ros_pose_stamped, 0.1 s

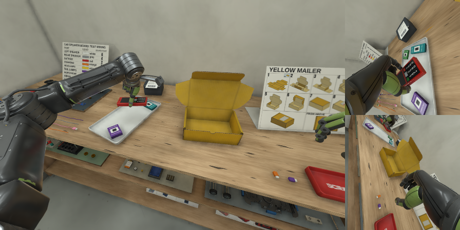R 412 -293 220, 20 3 -98, 64 75 16, 37, tips 16 21 125, 20 72 125, 4 72 125, -12 73 122, -27 75 109. L 558 354 141, -13 31 -94, -94 -33 2, 33, tips 15 -13 124, 14 -78 125, 6 -45 63, -10 -43 56, -22 -42 51. Base. Head 16 39. Camera 104 24 480, 75 22 -63, 28 -96 0
right_pose: {position: {x: 0.4118, y: -0.2929, z: 0.2198}, orientation: {x: 0.349, y: 0.932, z: 0.052, w: 0.089}}
right_gripper: {position: 0.0367}
right_thumb: {thumb_x: 0.0156, thumb_y: 0.0207, thumb_z: 0.1248}
right_index: {index_x: 0.0205, index_y: 0.0723, index_z: 0.1254}
right_middle: {middle_x: 0.0038, middle_y: 0.0725, middle_z: 0.1250}
right_ring: {ring_x: -0.0125, ring_y: 0.0730, ring_z: 0.1216}
right_little: {little_x: -0.0273, little_y: 0.0748, little_z: 0.1090}
left_pose: {position: {x: 0.5585, y: 0.3537, z: 0.1409}, orientation: {x: -0.802, y: 0.572, z: 0.144, w: 0.093}}
left_gripper: {position: 0.0335}
left_thumb: {thumb_x: 0.0152, thumb_y: -0.0127, thumb_z: 0.1245}
left_index: {index_x: 0.0144, index_y: -0.0778, index_z: 0.1252}
left_middle: {middle_x: 0.0063, middle_y: -0.0445, middle_z: 0.0628}
left_ring: {ring_x: -0.0101, ring_y: -0.0432, ring_z: 0.0557}
left_little: {little_x: -0.0221, little_y: -0.0421, little_z: 0.0506}
base: {forward: 0.0000, left: 0.0000, turn_left: 0.000}
head: {pan: 0.287, tilt: 0.679}

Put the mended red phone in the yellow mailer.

right_pose: {position: {x: 0.4117, y: -0.2929, z: 0.2199}, orientation: {x: 0.349, y: 0.932, z: 0.052, w: 0.089}}
right_middle: {middle_x: 0.0041, middle_y: 0.0717, middle_z: 0.1247}
right_ring: {ring_x: -0.0125, ring_y: 0.0732, ring_z: 0.1216}
left_pose: {position: {x: 0.5587, y: 0.3479, z: 0.1414}, orientation: {x: -0.779, y: 0.603, z: 0.139, w: 0.097}}
left_gripper: {position: 0.0181}
left_thumb: {thumb_x: 0.0161, thumb_y: -0.0344, thumb_z: 0.1214}
left_index: {index_x: 0.0169, index_y: -0.0566, index_z: 0.1213}
left_middle: {middle_x: 0.0063, middle_y: -0.0445, middle_z: 0.0627}
left_ring: {ring_x: -0.0102, ring_y: -0.0435, ring_z: 0.0556}
left_little: {little_x: -0.0216, little_y: -0.0417, little_z: 0.0509}
